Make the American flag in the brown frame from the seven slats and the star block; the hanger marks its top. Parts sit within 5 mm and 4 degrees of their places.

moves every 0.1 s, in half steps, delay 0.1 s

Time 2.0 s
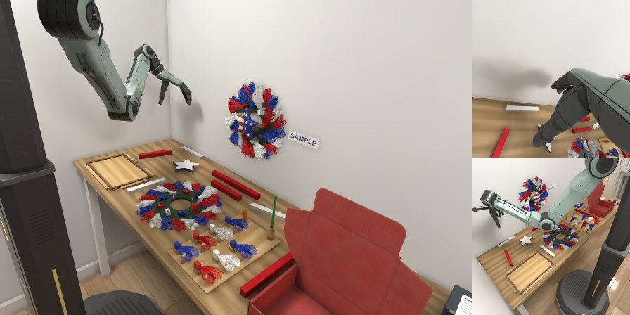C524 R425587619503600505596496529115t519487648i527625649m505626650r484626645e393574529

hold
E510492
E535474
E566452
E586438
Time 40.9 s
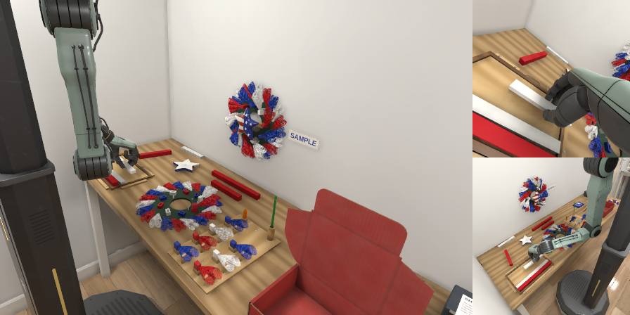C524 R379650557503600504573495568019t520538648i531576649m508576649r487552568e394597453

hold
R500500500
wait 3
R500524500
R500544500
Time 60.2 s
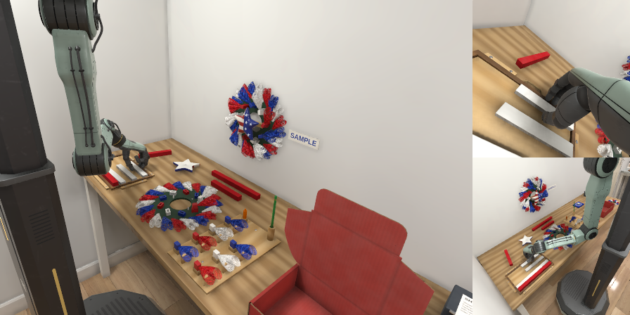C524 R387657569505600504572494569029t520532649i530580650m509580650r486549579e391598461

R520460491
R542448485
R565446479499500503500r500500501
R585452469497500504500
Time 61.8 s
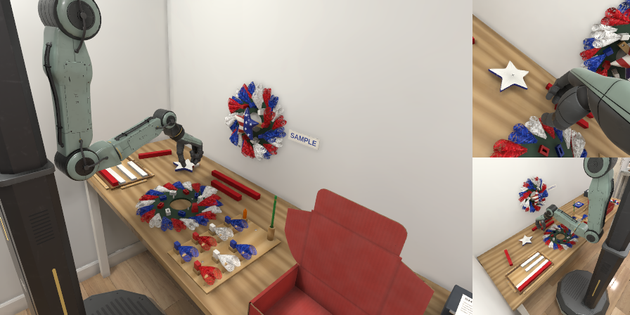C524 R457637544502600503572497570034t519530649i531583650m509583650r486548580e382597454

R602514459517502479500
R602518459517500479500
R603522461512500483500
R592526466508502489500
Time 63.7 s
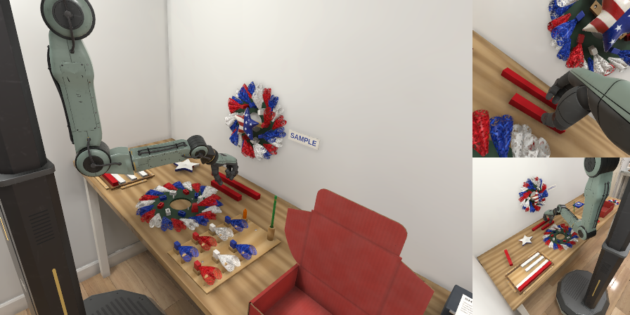C524 R496648531514598514570481568034t519530649i531583650m509583650r486548580e391598464

R507536506486500513500
R504530503491500509500t500503500i500498500m500498500
R501522502t500506500i500494500m500494500
R500514500t500506500m500491500
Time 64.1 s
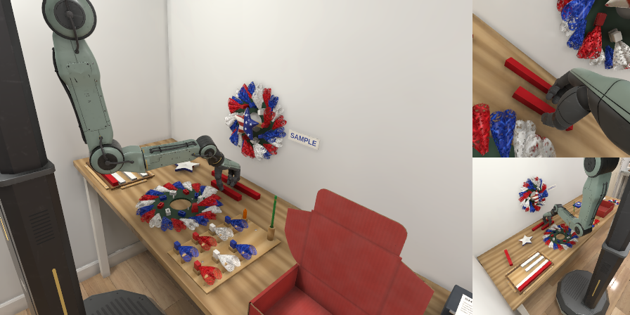C524 R497656532504600503572495570033t519530649i531582650m509583650r486548580e399597468

R500506500t500505500i500494500m500494500
Rt500505500i500494500m500495500
Rt500504499i500498500m499498499r500500499
Rt501512496i499496498m499495497r500500497
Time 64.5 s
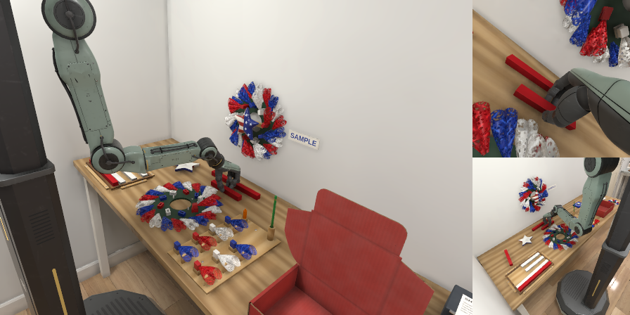C524 R497658532504600503572495570021t520535649i531575651m509575651r486548580e399597468

Rt502519494i499493497m499492496r500500496
Rt502519494i499492497m500491496r500500496
Ri499490497m500490496r500500497
Rr500500497
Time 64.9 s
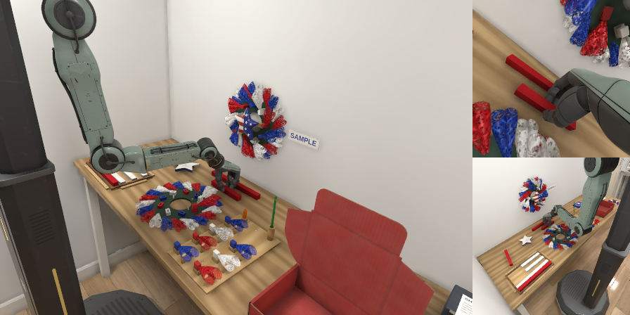C524 R497658532504600503572495570019t520537648i531575650m508575650r487548576e399597468

R500496500r500500497
R498482501r500501497
R492466506r500501497
R477452517502500499500
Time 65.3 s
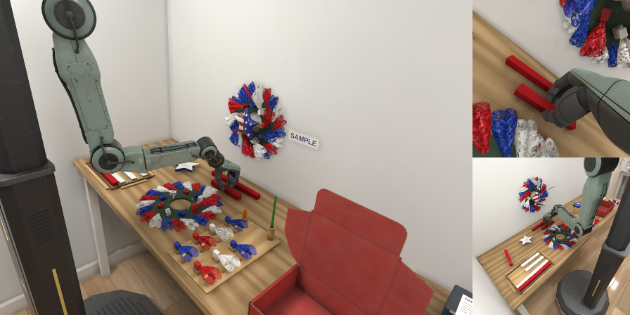C524 R497657532504600503572495570019t520537648i531575650m509575650r487549572e399597468

R459444530505500496500r500501497
R437444545508500489500
R422452554511500486500
R412462557513500490500r500502499
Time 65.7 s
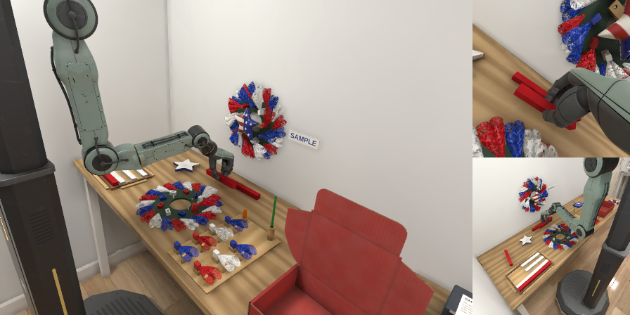C524 R488645538508599507571489569019t520537648i531575650m509575650r486550568e392598465

R407470556513500494500
R406478555509498500500
R404482554503498505500
R401488548498500510500
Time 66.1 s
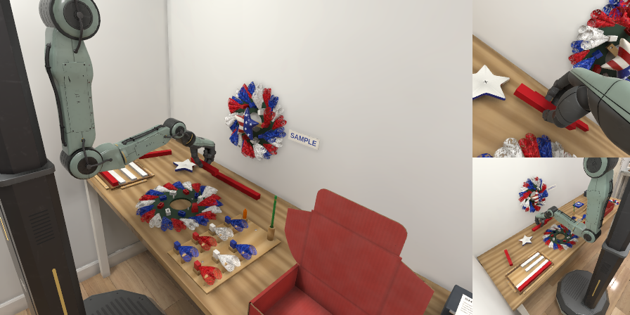C524 R468638551514598514570480568019t520537648i531575650m509575650r486552567e383597457

R399492543496500511500
R396496537494500511500
R394500532492500511500
R393504526491498509500
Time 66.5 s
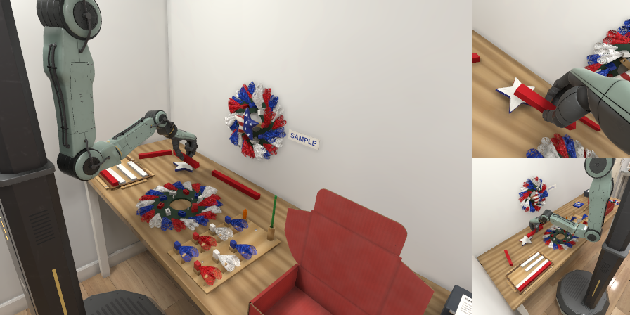C524 R445636561507599511572487568019t520537648i531575650m509575650r486552567e385597454

R390508520491498509500
R390512516493500508500
R391514511492500506500
R391516507
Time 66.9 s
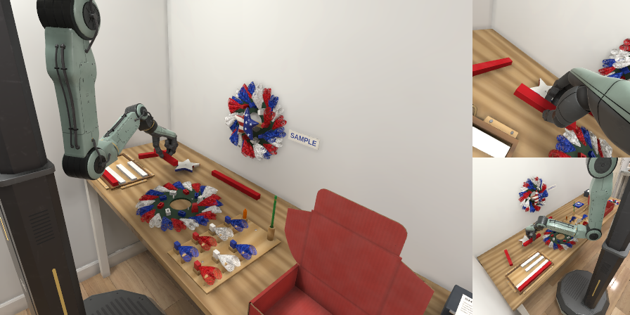C524 R420637565503600506572494569019t520537648i531575650m509575650r486552567e388597454

R392520504496500502500
R394524501497500499500
R397526497499498498500
R415528498500498500500
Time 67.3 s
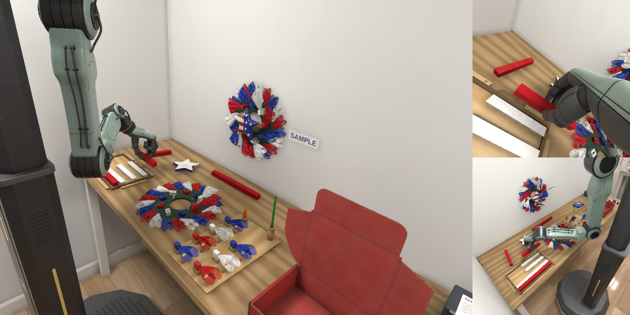C524 R396641566504600503573495568019t520537648i531575650m509575650r486552567e391597456

R439530497
R466524498499500503500
R487516500
R496508500
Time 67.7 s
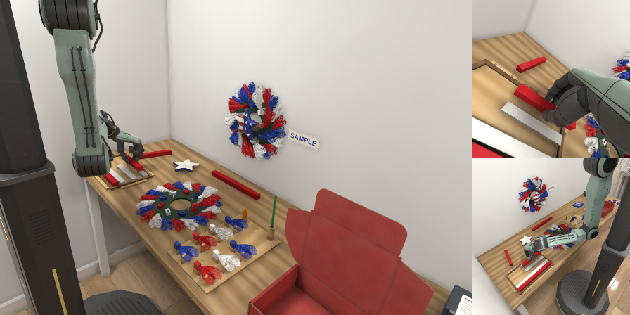C524 R382647565504600504572494569019t520537648i531575650m509575650r486552567e391598459

hold
R500500500
hold
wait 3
R498512501496502495500
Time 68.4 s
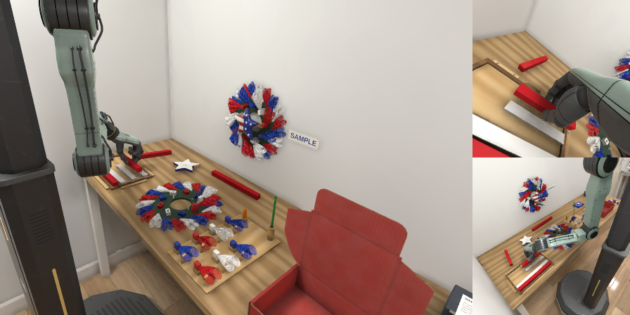C524 R382648565504600503572495569019t520537648i531575650m509575650r486552567e391598459

R496524502490502493500
R497524504493500494500
R500520500
R501518497504500503500
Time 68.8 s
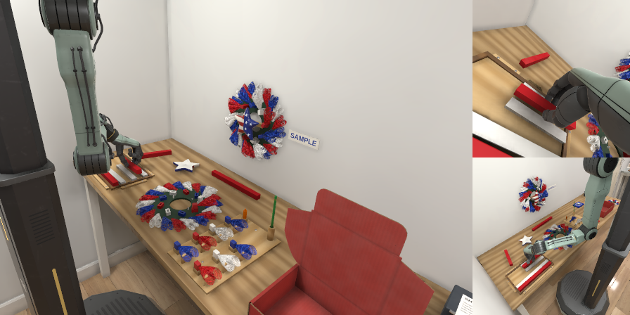C524 R381652565507600499573495568019t520537648i531575650m509575650r486552567e390598462

R503518496507500506500
R505510496505500506500
R506504493504500503500
R503502496503500501500
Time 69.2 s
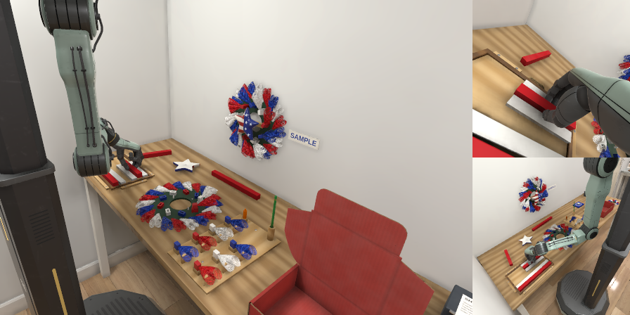C524 R382655565504600502573496568019t520537648i531575650m509575650r486552567e391598460

hold
R502500499
hold
Rt500514496i499493498m499493498
Rt500505499i500498499m500498499
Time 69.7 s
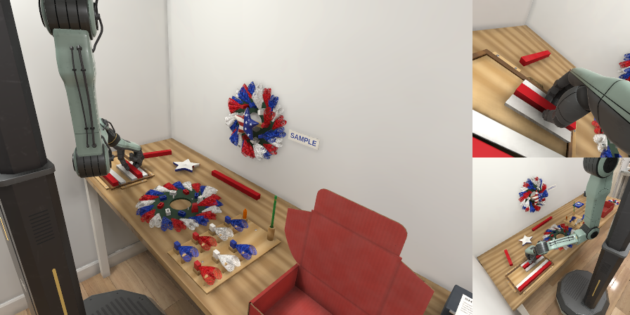C524 R382655564504600503573495568019t520537648i531575650m509575650r486552567e392598458

Rt500499500i500501500m501500500
R500498500m500501500
Rt500499500
Ri500501500m500501500
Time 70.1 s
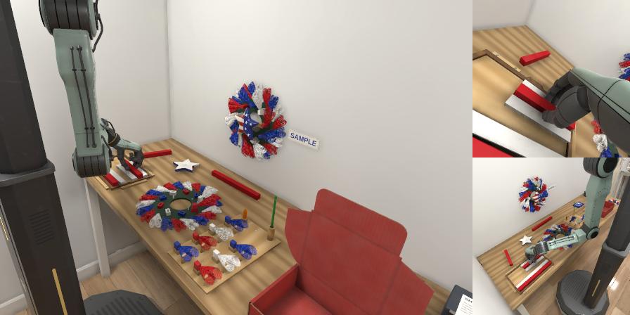C524 R382655564504600503573495568023t520535649i531576650m509577650r486552567e392598458

R500494500t500499500
R500480500t500496500i500505500m500504500r500500501
R507466501t500492500i500508500m499508500r500498505
R536460501t500490500i500510500m499510500r500499506
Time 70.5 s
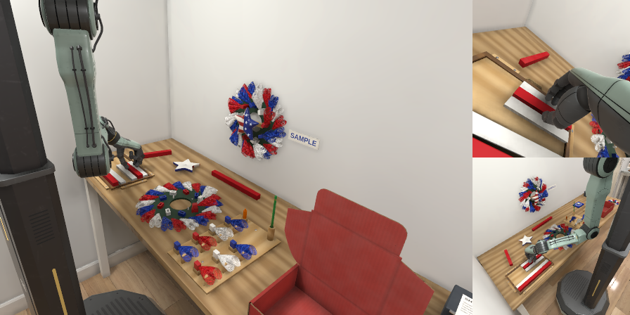C524 R382652564504600503573495568029t520532649i531580650m509579650r486552568e392598458

R565464498502502499500t500489500i500510500m500511500r500499506
R591476495t500489500i500511500m500511500r500499506
R607488492503500496500t500489500i500511500m500511500r500498505
R610494491505500496500t500491500i500509500m500509500r500498504
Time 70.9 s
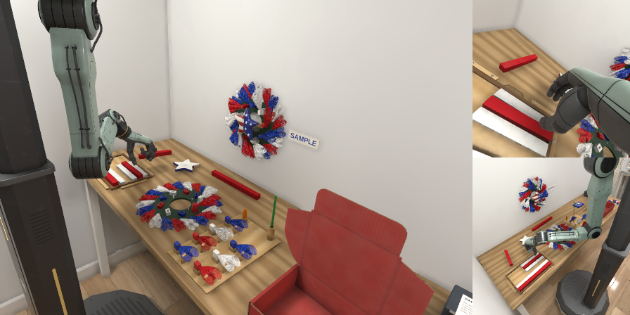C524 R399645564504600504573495568056t520519649i531594650m508594650r487550577e392597454

R608494490505502496500
R607494488504502494500
R607496488504502494500
R605496484506500493500
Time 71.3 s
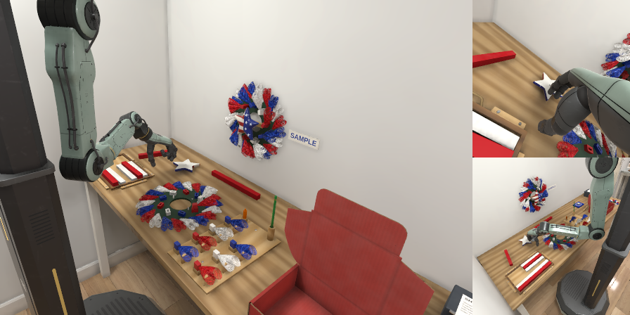C524 R423644562506600506573491567070t520512649i531601650m508601650r487548579e388597449

R605496480506500493500
R605496475506500493500
R605498473506500493500
R606500471506500493500
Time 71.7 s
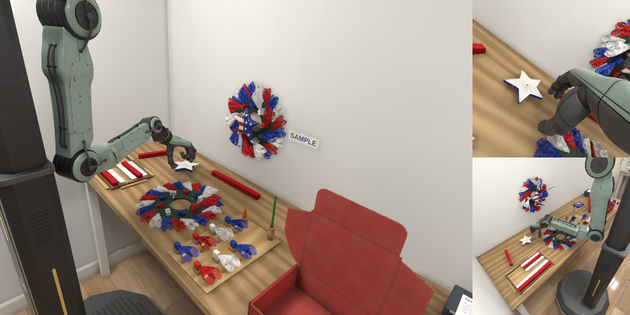C524 R446643557510599510573486567070t520512649i531601650m508601650r487548580e384597450

R606502468506500493500
R607506465503500492500
R609512465503498492500
R612516466504498494500
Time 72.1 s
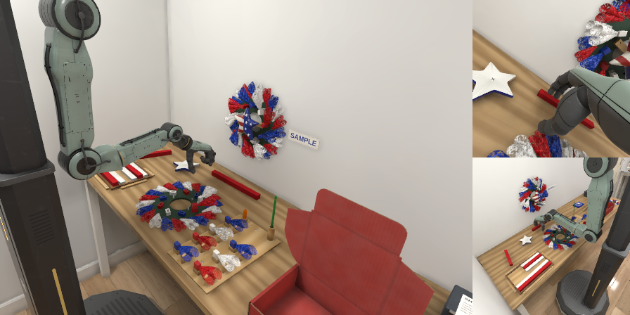C524 R470644550514598514571481567070t520512649i531601650m508601650r487548580e383597456

R615516468504498494500
R613516472502498495500
R592512479501498497500
R565506488501500497500
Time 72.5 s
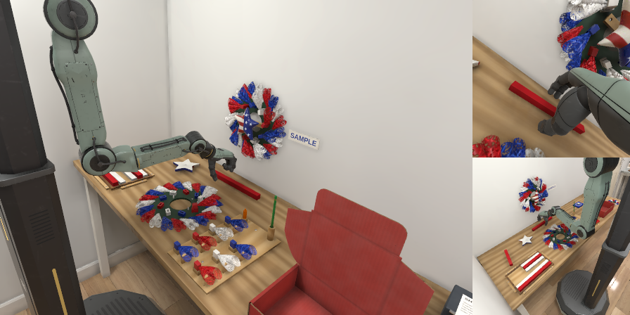C524 R495648543516597517569477569070t520512649i531601650m508601650r487548580e392598465

R537502494501500497500
R517500499
R506500499
hold
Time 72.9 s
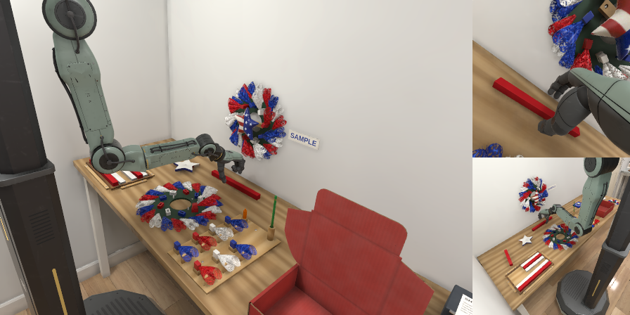C524 R502648542517597517568476569070t520512649i531601650m508601650r487548580e399597468

hold
R500500500
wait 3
R501520502498500501500
R504538503497500504500
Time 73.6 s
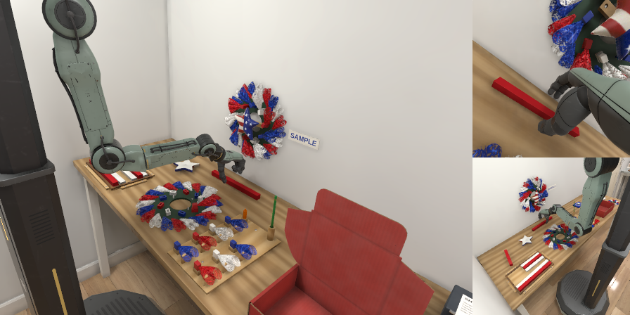C524 R503649542517597517569476569070t520512649i531601650m508601650r487548580e399597468

R504542503497500504500
R504538503496500502500
R500526500
R500512500498500501500t500504500i500498500m500498500
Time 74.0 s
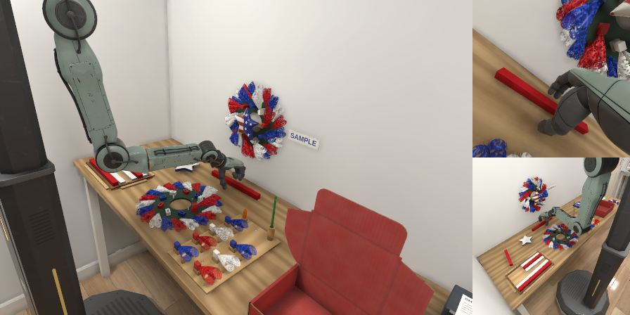C524 R503658542515598515569479569070t520512649i531601650m508601650r487548580e402597470

R498504501495500504500t500508500i500495500m500494500
R498500501493500508500t500510500i500491500m500491500
R500498500492500511500t500511500i500490500m500490500
R499500498490500511500t500510500i500489500m500501500
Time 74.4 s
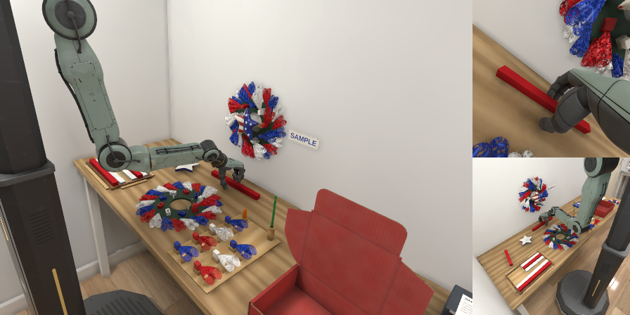C524 R503658542511599511570485570054t520520649i531594650m508594650r487548580e403597471

R499500498489500510500t500509500i500489500
R499498498491500509500t500509500i500501500
Rt500510500
Rt500504500i499498500m500499500
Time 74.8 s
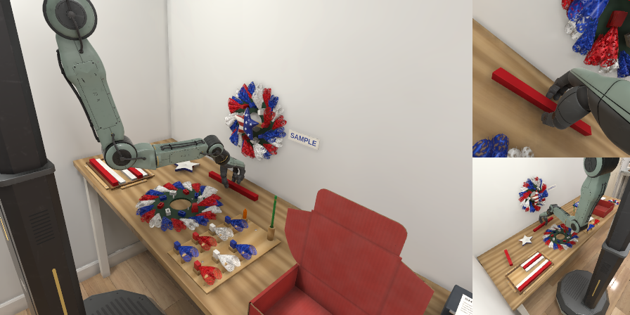C524 R502658542504600504570495571040t520532649i531587650m508596650r487548580e407596473

R500500500498500501500t500501499i499492499m500495499r500500499
Rt499500500i500499500m500498500r500500501
Rt500503500i500501500m500496500
Rt500502500m500494500
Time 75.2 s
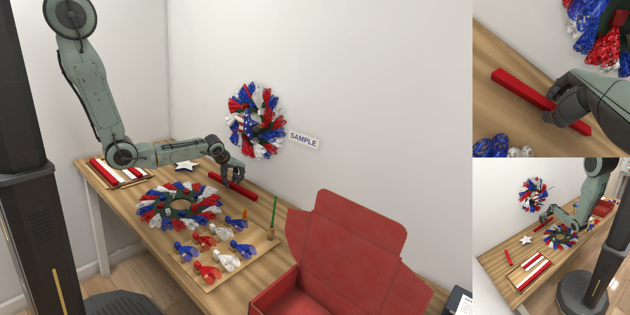C524 R502658542503600503570496571034t520536649i531584650m508593650r487548580e408596473

Rt500503500m500491500
Rt500503500m500490500r500500499
Rm500489500
Rm500489500
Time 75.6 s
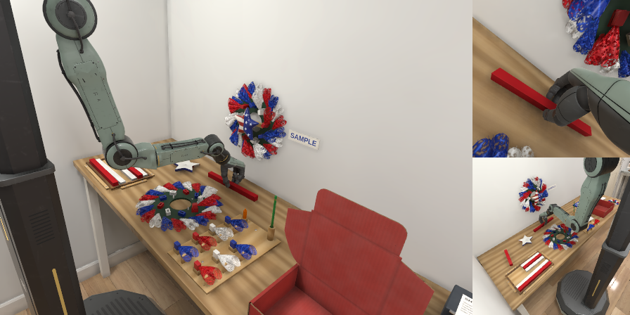C524 R502658542503600503570496571025t520539649i530585650m508582650r487548580e408596473

Rt500503499i500498500m500499499
Rt501512496i500494499m499498497r500501497
Rt502519493i499491498m499495496r500500496
Rm499492496
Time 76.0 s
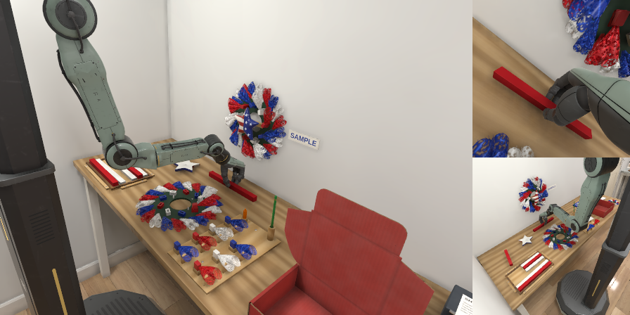C524 R502658542503600503570496571020t520542648i531582650m508581650r487549578e408596473

Rt500514495i499493498m500491497r500500497
R500498500r500500497
Rr500500497
Rr500501497
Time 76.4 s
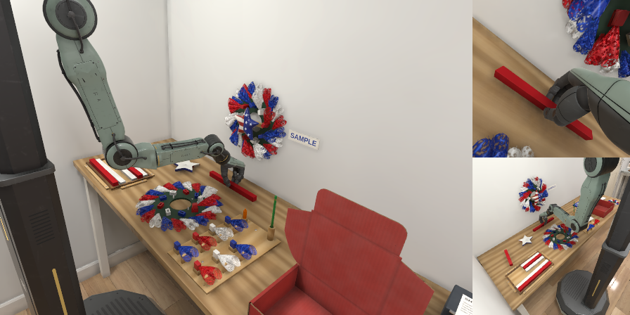C524 R502658542503600503570496571019t520543647i530581649m508580649r487548573e408596473

R500496500r500501497
R498482501502500499500
R492466502504498500500r500501497
R468462502513492499500
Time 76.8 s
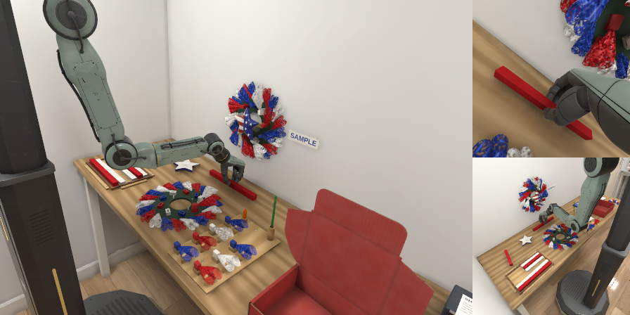C524 R502656542504600504570495571019t520543647i530581649m508580649r487549570e407596473

R439468502523488498500
R415472502531486496500r500502499
R400470507534486493500
R393466521530488493500
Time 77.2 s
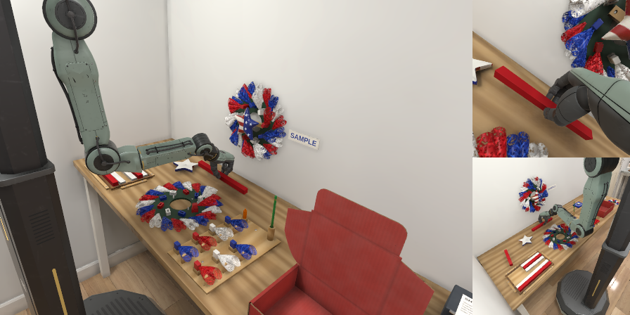C524 R487648543505597523563479575019t520543647i530581649m508580649r486551568e396597466

R396462537519490498500
R408468549503492501500
R420474559492494502500
R423480558487498501500
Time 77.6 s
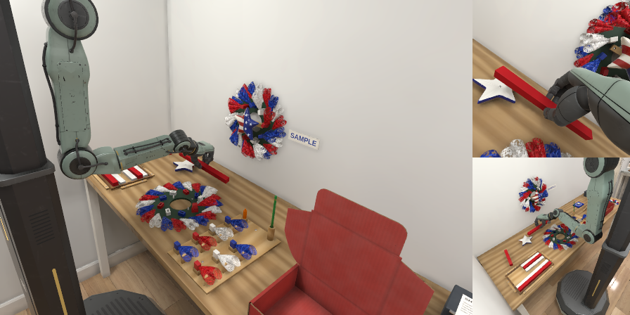C524 R466641552506595531558471576019t520543647i530581649m508580649r486552567e381597457

R421486548486502502500
R419490540486502502500
R415496531488502503500
R407502523491502504500
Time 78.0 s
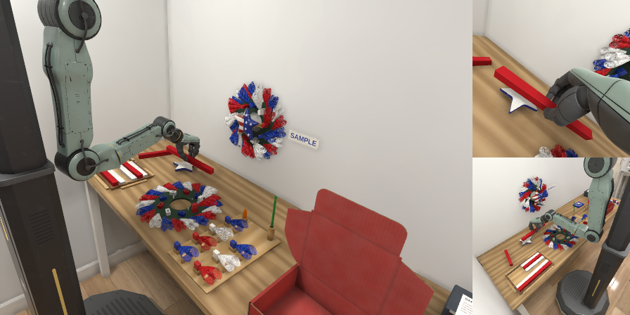C524 R448638562506598521559480578019t520543647i530581649m508580649r486552567e382597454

R404506516491502504500
R403504514491504504500
R402504512494504505500
R400506509495502504500
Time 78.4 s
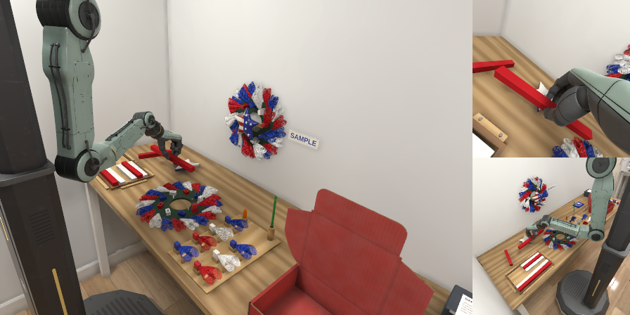C524 R426639566504599513562487578019t520543647i530581649m508580649r486552567e385597450

R400506507495502504500
R400506503495502504500
R402508499495502503500
R402508499495502503500t499514496
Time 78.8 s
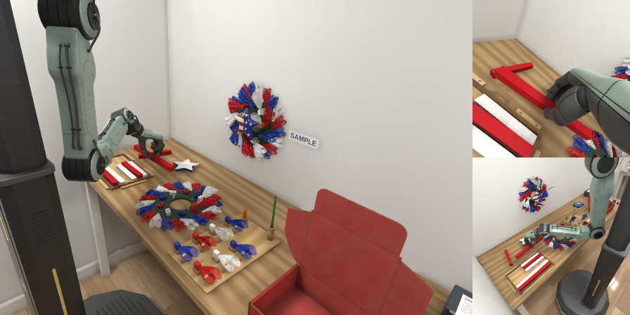C524 R404640566503599510564490577019t520543647i530581649m508580649r486552567e390597449

R401508500495504504500
R400510498495504503500
R395512498494504501500
R389512499494504501500
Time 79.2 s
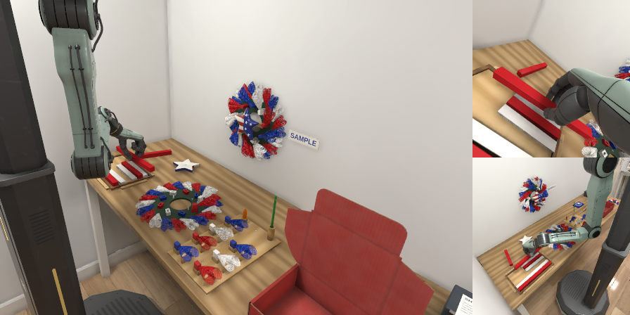C524 R382642566503600507566493575019t519542648i530581649m508580649r486552567e393597454

R400514498495504503500
R424518498495502503500
R454520497
R483516497498500501500
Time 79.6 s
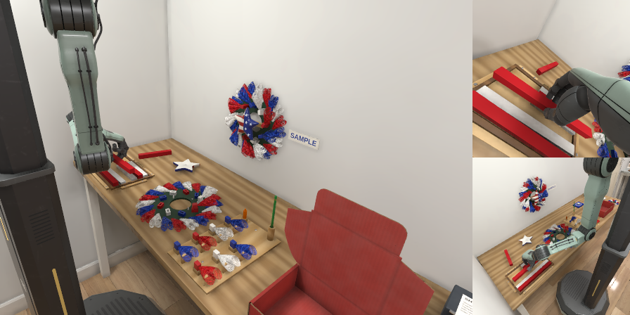C524 R362646565504600504568494573019t519542648i530581649m508580649r486552567e389598464

R497510499
R500506500
hold
R501500502498500501500
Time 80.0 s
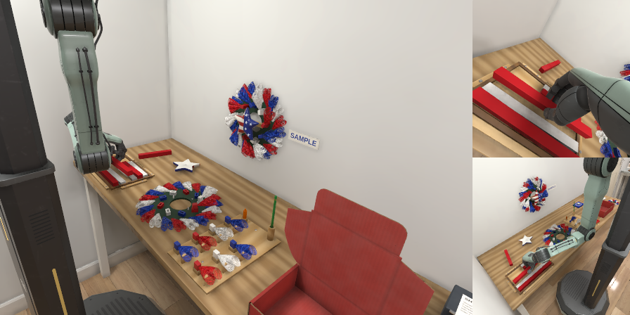C524 R361648565504600504568495573019t519542648i530581649m508580649r486552567e388598465

hold
hold
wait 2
R499500498
hold
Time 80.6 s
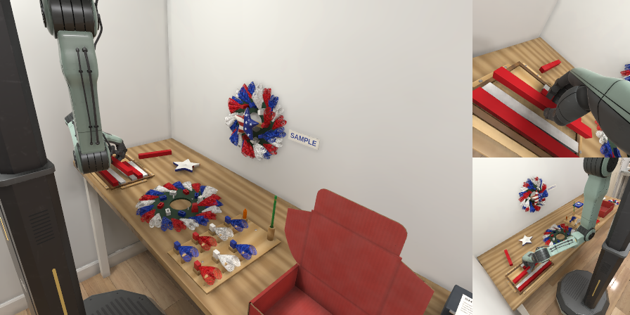C524 R361648565503600503568496573019t519542648i530581649m508580649r486552567e388598466

hold
hold
R500510500496504497500
R498520501496508495500
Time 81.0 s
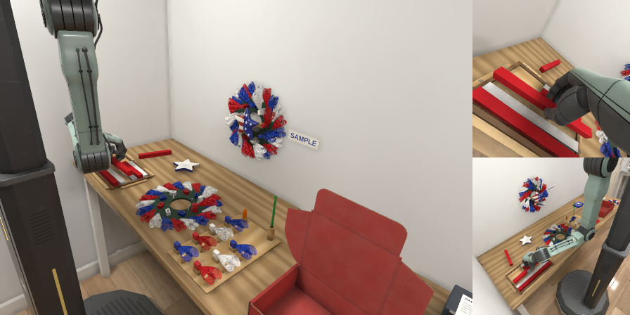C524 R361648565504600503569496573019t519542648i530581649m508580649r486552567e388598466

R499524503496506497500
R499522503
R500518500499500498500
R500514500
